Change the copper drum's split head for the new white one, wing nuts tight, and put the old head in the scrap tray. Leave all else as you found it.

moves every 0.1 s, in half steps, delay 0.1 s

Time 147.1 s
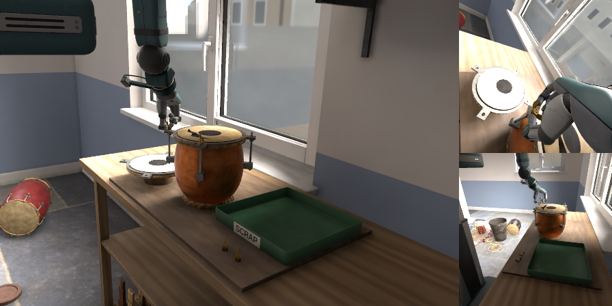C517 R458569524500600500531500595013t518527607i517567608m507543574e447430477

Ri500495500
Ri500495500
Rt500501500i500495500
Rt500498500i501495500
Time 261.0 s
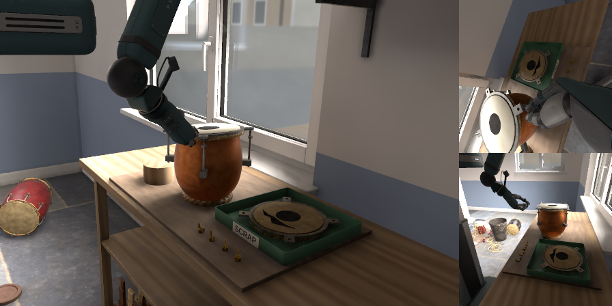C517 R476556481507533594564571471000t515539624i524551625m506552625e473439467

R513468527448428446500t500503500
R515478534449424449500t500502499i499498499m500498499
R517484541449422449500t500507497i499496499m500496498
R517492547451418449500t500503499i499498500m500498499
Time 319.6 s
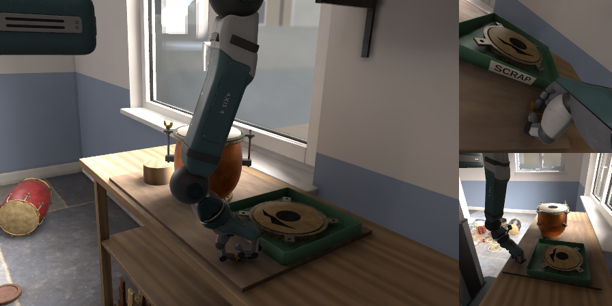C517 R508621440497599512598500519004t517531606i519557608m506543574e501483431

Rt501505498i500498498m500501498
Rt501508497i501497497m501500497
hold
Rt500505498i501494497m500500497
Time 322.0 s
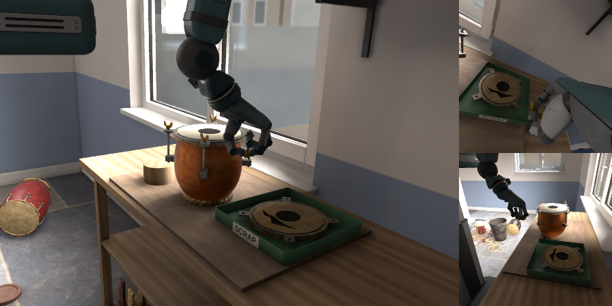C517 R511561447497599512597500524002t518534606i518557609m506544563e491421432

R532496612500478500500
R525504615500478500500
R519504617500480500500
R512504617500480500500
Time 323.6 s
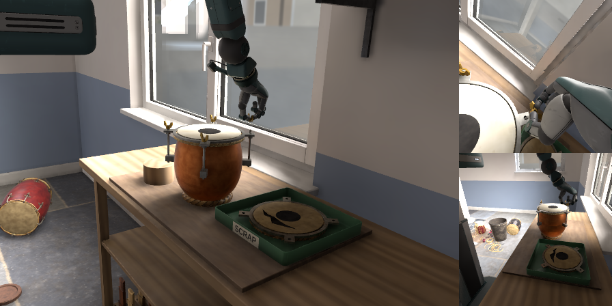C517 R516560523491599509576500565003t517534606i518557609m506545563e474432463

R500516500
R502528499
R502528499
R500520500
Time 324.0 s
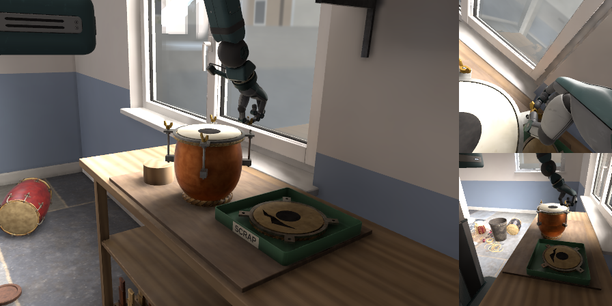C517 R516563523492599510576500565003t517534606i518557609m506545563e474434464

R498514499
R500512500
hold
hold
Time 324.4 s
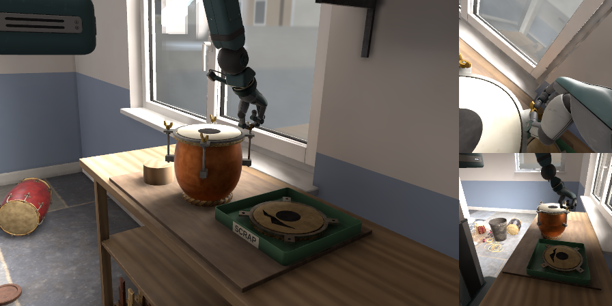C517 R516567523492599510576500565003t517534606i518557608m506545563e475437465

R500504500500500500500
R502502501
hold
R499502502
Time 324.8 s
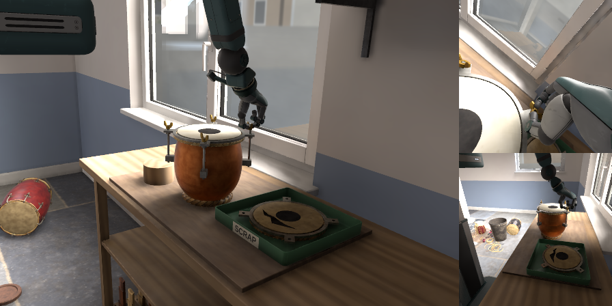C517 R517567523492599510576500565003t517534606i518557608m506545563e475437465

R496502501
R494502498
R497502497
R497502495
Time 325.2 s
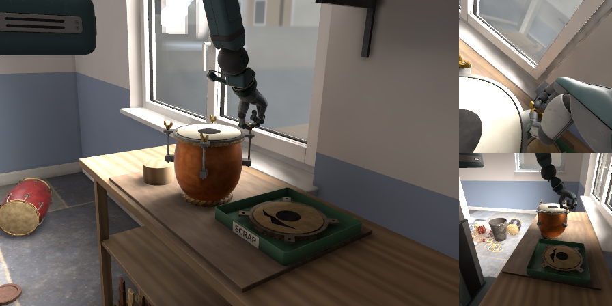C517 R516567523492599510576500565003t517534606i518557609m506545563e475437465

R500502494
R501502496
R504502499
hold
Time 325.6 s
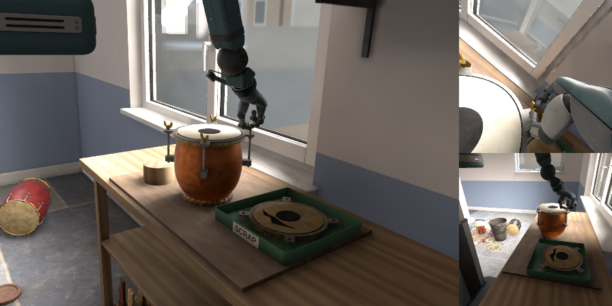C517 R516567523492599510576500565003t517534606i518557609m506545563e475437465

R504502501
R501502502
hold
R498500499
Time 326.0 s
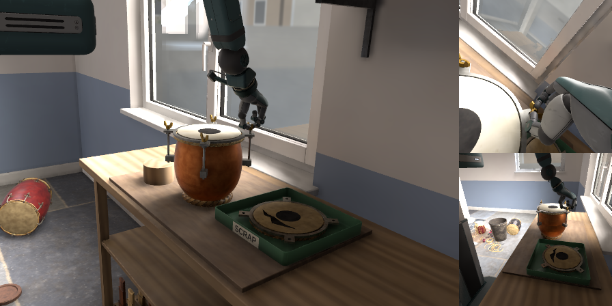C517 R517567523492599510576500565003t517534606i518557609m506545563e475438465

R498500499
R498502499
hold
hold
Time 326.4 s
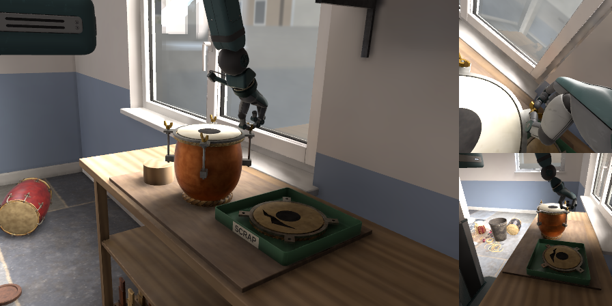C517 R517567523492599510576500565002t517534606i518557609m506545563e475438465

R498506499
R498510499
R498510499
hold
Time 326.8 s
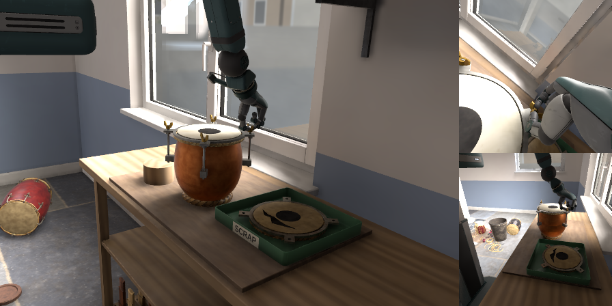C517 R517568523492599510576500565002t517534606i518557609m506545563e475438465

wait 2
Rt500502499i501496498
Rt501500500i500499500
Rt500498500i500502500
Rt500495501i499504500
Rt499489500i499512499m500499503
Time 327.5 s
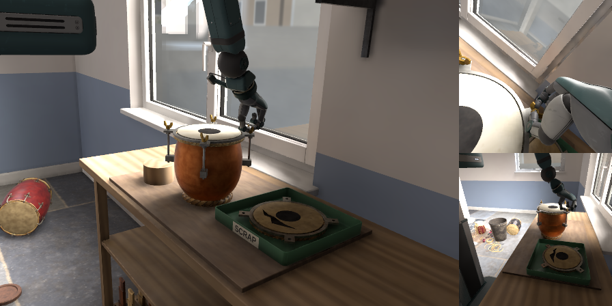C517 R516569523492599510576500565004t517533606i518559609m506545563e475439465

Rt500491500i499513498m500499507
Rt500495500i499508499m500498507
Rt501499500i500502499m500499507
Rm500500505
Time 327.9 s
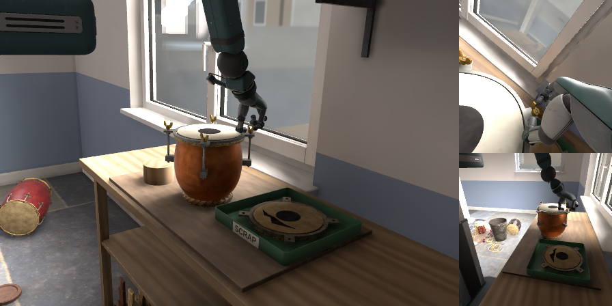C517 R516569523492599510576500565019t516524606i517571608m506544569e475439465

Ri500499500
Ri500499500
Rm500500501
R500494500
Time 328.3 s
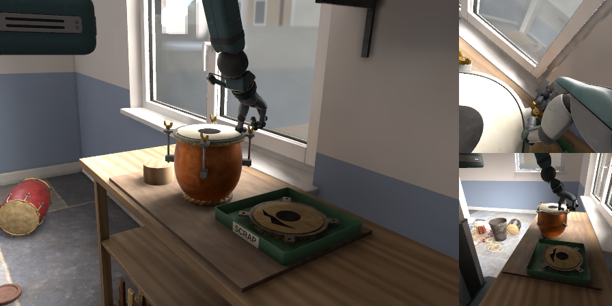C517 R516569523492599510576500565018t517524606i517570608m506544573e475439465

R500486500
R500466500
R500442500
R500442500
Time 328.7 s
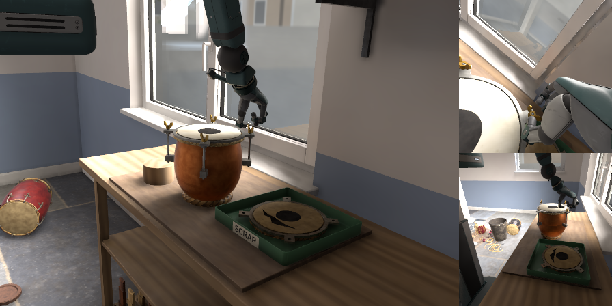C517 R516562523492599510576500565018t517524606i517570608m506544574e474433464

R499468498
R500492500
hold
hold
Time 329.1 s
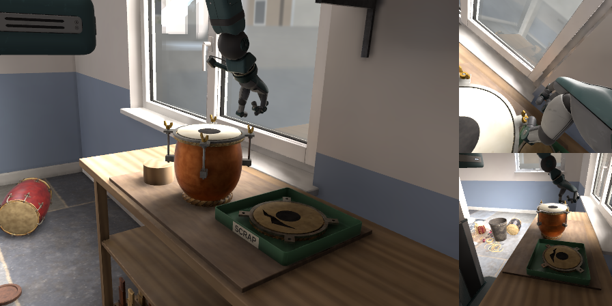C517 R516558523492599510576500565018t517524606i517570608m506544574e473430463

Rt500500501i500501502m500500501
Rt501495509i499508511m499501512
Rt501482517i501522517m498513534
Rt501470516i503529514m498544547
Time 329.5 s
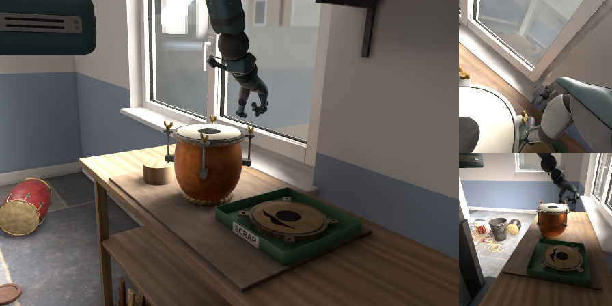C517 R516558523492599510576500565022t518521611i516575615m506543581e473430463

Rt498470508i504523506m499558538
Rt498481501i504511501m500549518
Rt497491498i502506499m500526502
Ri501504499m500510499
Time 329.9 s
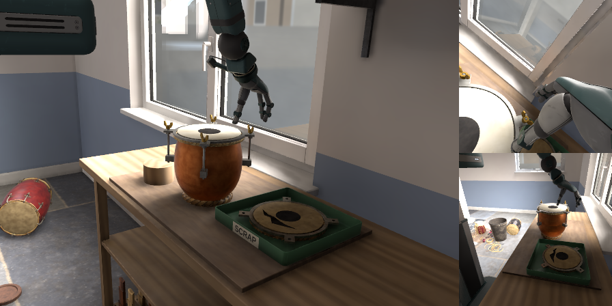C517 R516558523492599510576500565096t516490624i520603625m504600626e473430463

hold
Rt500499500
hold
hold
R496488486476468489500
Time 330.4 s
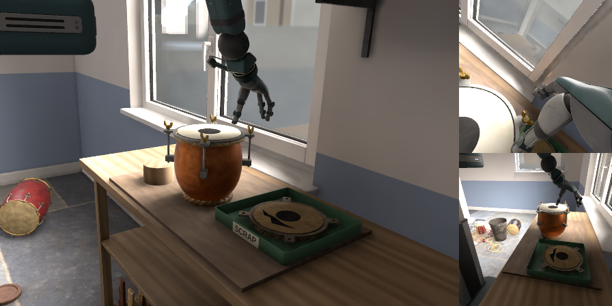C517 R516558523492599510576500565096t515487623i521606624m504606625e473430463

R492478472454434480500
R494470467446416477500
R495472469448412480500
R501474475451410483500
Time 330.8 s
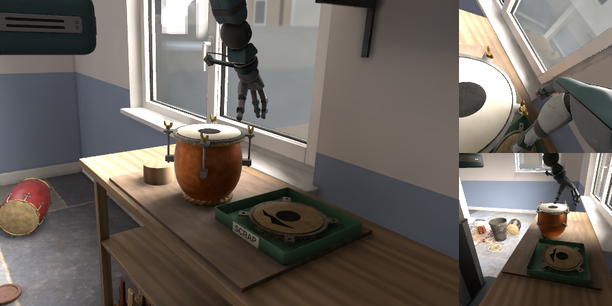C517 R516554517505598483547513587096t515488623i521606624m504606625e471425461

R504480480454408486500
R506484487457406489500
R507490492458404493500
R505496497461402496500
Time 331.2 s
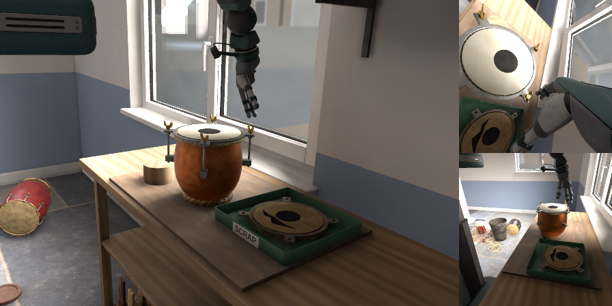C517 R517549513535587464488542590096t515488623i521606624m504606625e470424461

R505500504467406498500
R503502503481440500500
hold
hold
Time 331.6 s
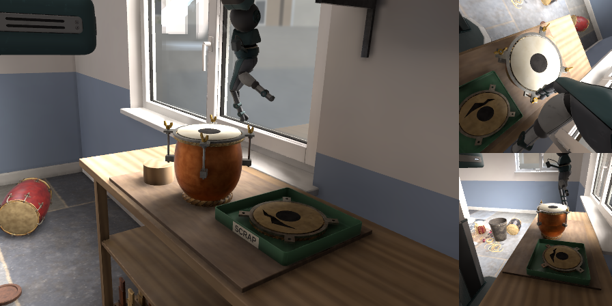C517 R519549513556579474442560555096t515488623i521606624m504606625e470427464

R502500501500500500500
hold
R500500500
R498502499
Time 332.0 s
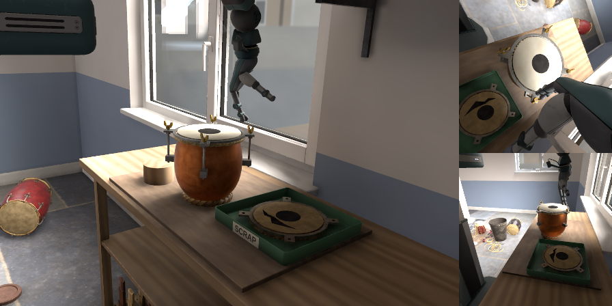C517 R519549513556579474442560555096t515488623i521606624m504606625e470428464

R501516498
R501530498
R500530500
R498524501499508502500
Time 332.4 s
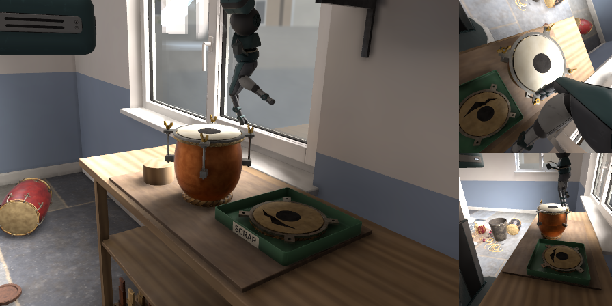C517 R519552513556579474442560555096t515488623i521606624m504606625e471430464

R489514503505544506500
R480508504509584511500
R479504508510606514500
R482502511510610514500
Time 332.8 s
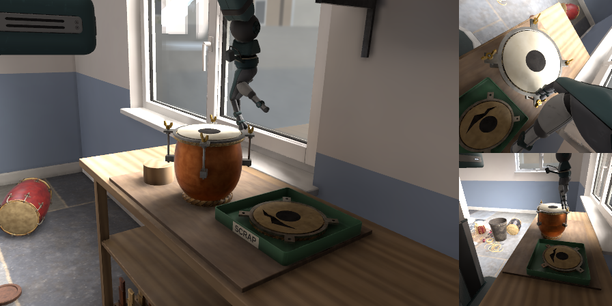C517 R516556513543582461459556572096t515488623i521606624m504606625e471433466

R487502515510610514500
R491502514510612514500
R491500514511610512500m498501500
R491500516511612512500m497501500
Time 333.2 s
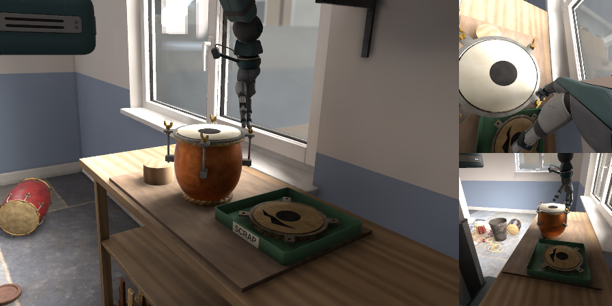C517 R511556515496587451520549585096t515488623i521606624m506606625e472435466

R492498519510610514500
R497498518510612514500m497501500
R501498517510612514500m497501500
R504496516510612514500
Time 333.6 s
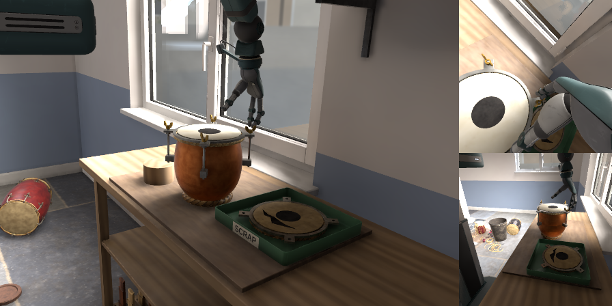C517 R508556521454587483577548542096t515488623i521606624m505606625e472434465

R508496515510610514500
R510496514510610514500
R514496510510612514500
R514496509510612514500
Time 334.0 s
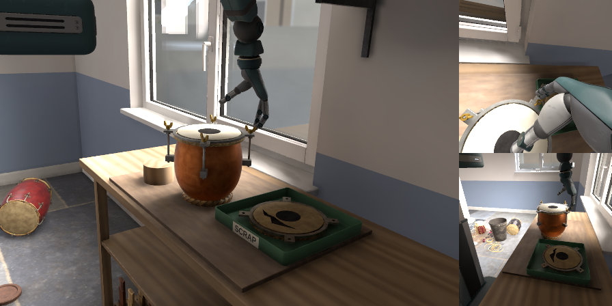C517 R510555527451582530581555480096t515488623i521606624m504607625e472433465

R516496503510612514500
R518498501510612514500
R518498497510610516500m498498501
R516498495510610516500
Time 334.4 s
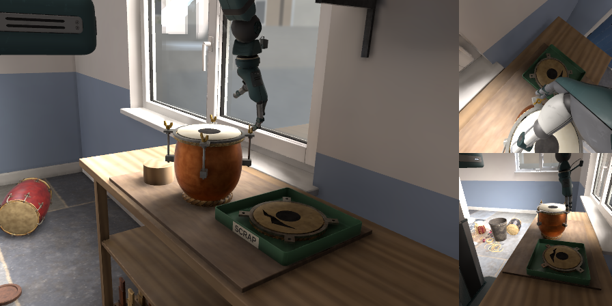C517 R514553529478575563545564438096t515488623i521606624m504608625e472432465

R516500490510610516500
R512500489510604514500
R506502494506568508500m498498500
hold
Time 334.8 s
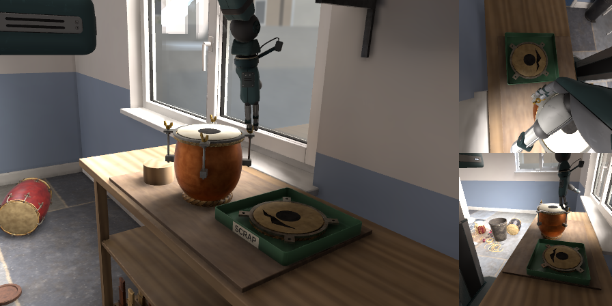C517 R520553528524570567484571432096t515488623i521606624m504607626e471432465

R498500501499504502500m498498500
Rm498498500
R495500503500500500500
R493500504501492498500
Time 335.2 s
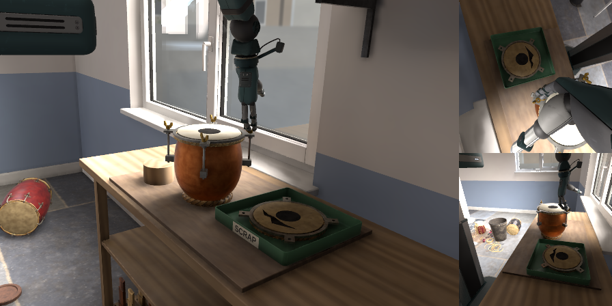C517 R521553527530570565475571434096t515488623i521606624m504607625e471432465

R483494507495452494500
R473488513491406489500m498498500
R465484510488382486500
R465484506488380484500m499498500
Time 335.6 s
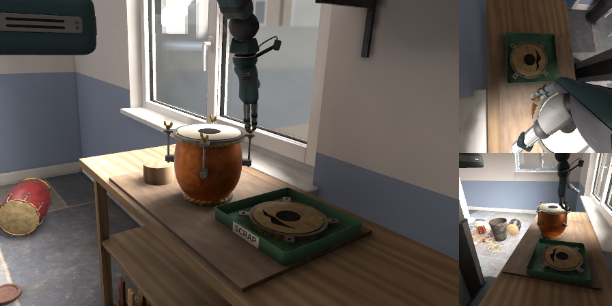C517 R516551529504572570511569428096t515488623i521606624m503606625e470430465

R466490496488380484500m501499500
R466496487488380484500m502501500
R470500480488380484500
R477504474488380486500
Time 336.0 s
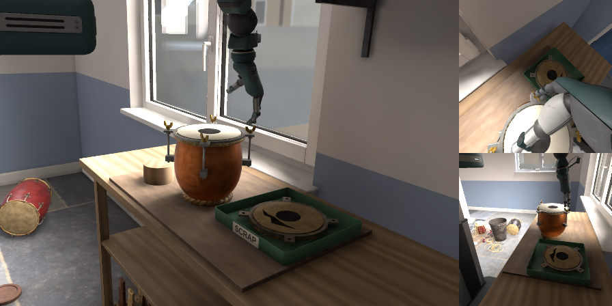C517 R508550528463578551565561454096t515488623i521606624m503605625e470427464

R482506469488380486500
R489506467488380486500
R498504466488378484500
R505504464488378484500
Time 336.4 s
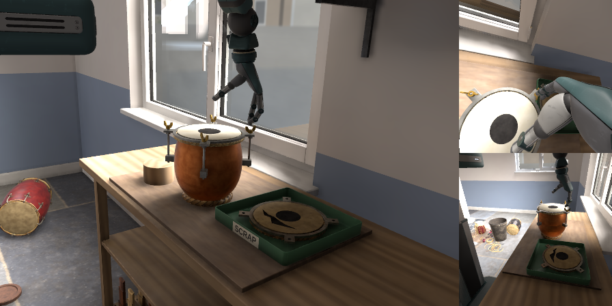C517 R504551518450586495583550527096t515488623i521606624m504606625e471427463

R513502464488380486500
R520502469488382486500
R529500473488380486500
R534500479488378486500
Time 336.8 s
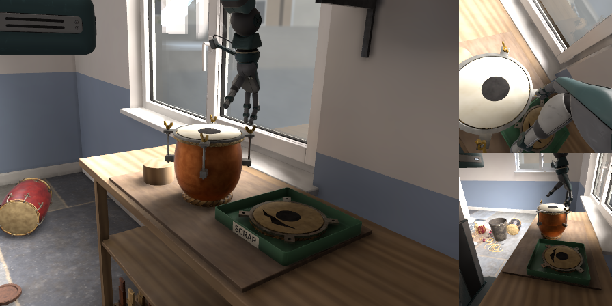C517 R507552511477588459547547575096t515488623i521606624m504606625e471427462

R535498488488380486500
R537498495488380486500
R539496504488380486500
R539494510488378486500
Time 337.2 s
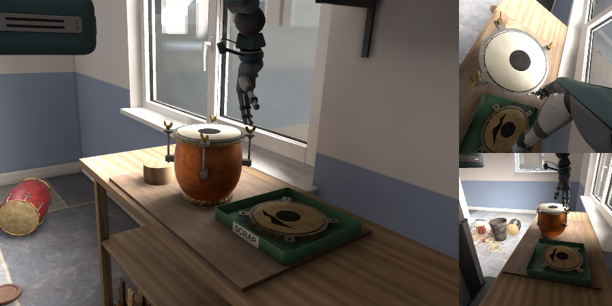C517 R518551508534583456471554579096t515488623i521606624m504606625e473429462

R535494517488378484500
R528494523488380484500
R520494529488380486500
R515496532488380486500
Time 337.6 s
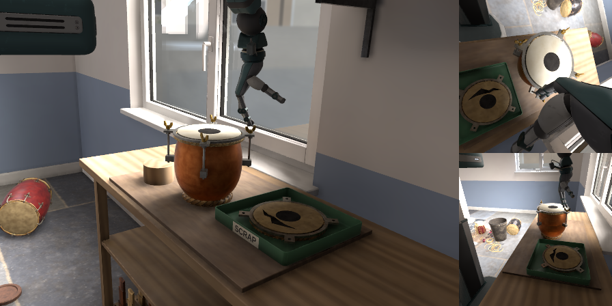C517 R526550514566575496429565526096t515488623i521606624m504606625e472430463

R508506534488380486500
R499518531491396487500
R492522506499476498500
R485518481506564508500
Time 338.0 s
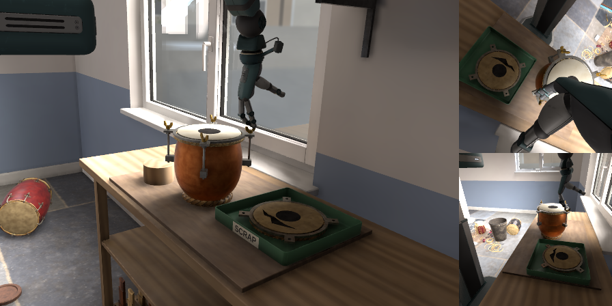C517 R526552522559570540438571467096t515488623i521606624m504606625e472432464

R477512472510610514500
R473508479512620514500
R471508491512620514500m499503500
R471506499512622516500
